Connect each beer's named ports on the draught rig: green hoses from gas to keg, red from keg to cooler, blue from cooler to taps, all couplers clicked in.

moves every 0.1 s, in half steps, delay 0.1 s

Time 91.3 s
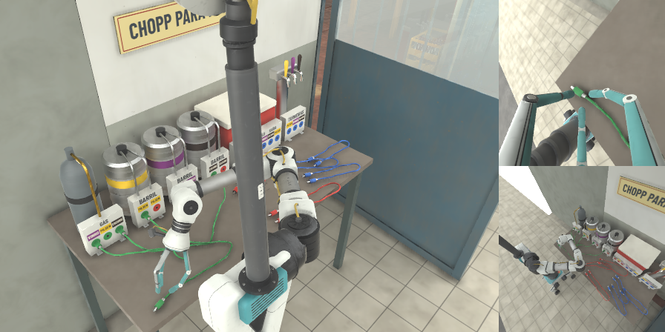C538 R431781454473586456545551573034t500476700i520512699m479512699e525715534

hold
R500498498
hold
R496504490
R490518479500496500500
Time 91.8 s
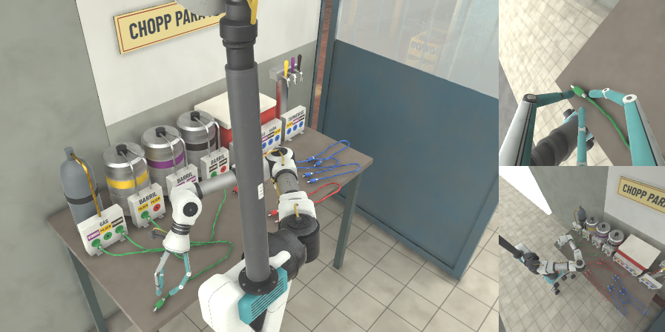C538 R432782454474586456544551573034t500476700i520512699m479512699e525716534

R487532474
R488540476
R493540483
R496536490
R499526496
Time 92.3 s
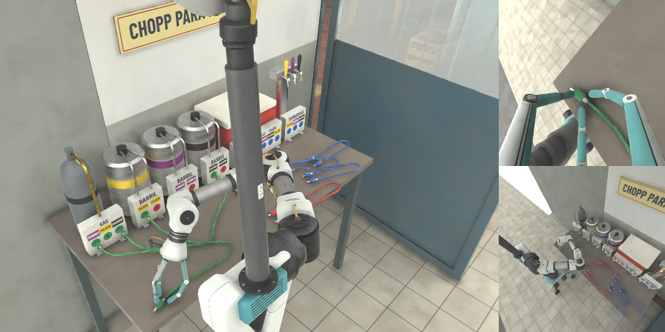C538 R430789450475586455543551574034t500476700i520512699m479512699e521719533

hold
R502510498
Rt500503500i499502501m502502501
Rt500501500i497501501m503501501
R499508496i497501501m503501501
Ri496501501m504501501
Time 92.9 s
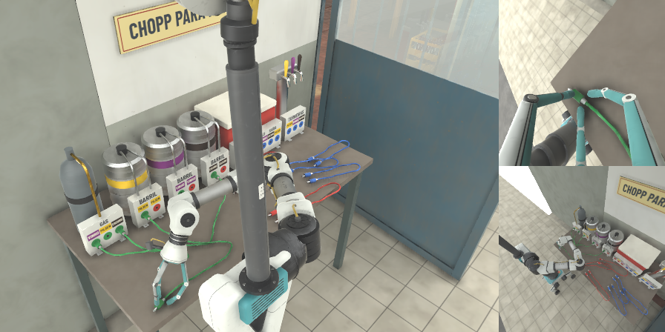C538 R430790450474586455543552574031t500477700i519508698m481508699e521721533

R499508496502498500500i496500501m504501501
Ri496500501m504500501
Ri496500501m504500501
Ri496500501m504500501
Ri495499500m505500500
